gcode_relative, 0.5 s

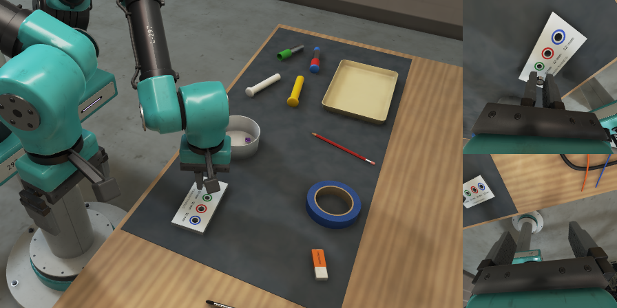R 596 -320 233, 0 0 -100, 0 -100 0, 94. L 660 -61 65, 0 0 -100, -89 -46 0, 14. Camera 980 -569 723, -33 64 -70, 87 49 3

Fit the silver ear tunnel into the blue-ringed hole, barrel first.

T1 G91 G1 X-0.1 Y0.0 Z0.0
T2 G91 G1 X9.9 Y-60.9 Z-17.8 A0.1 B-0.1 C-0.9 S9.2
